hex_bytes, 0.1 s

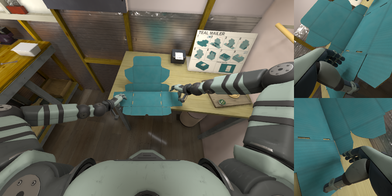R 201 621 413, -3 100 1, -52 -3 86, 80, tips 15 -5 105, 18 87 105, 4 87 106, -11 88 102. L -166 636 351, 15 96 22, -43 27 -86, 64, tips 12 -1 105, 18 -77 105, 3 -78 105, -10 -78 102. Base. Head 0 58. Camera 1522, 0 85 53, 100 0 0

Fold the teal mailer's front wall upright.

8848617F28137EE71E0037F97F48018008008008008008008008008008B78027B384984082636D800800800800800800800800800800800800800800800800800
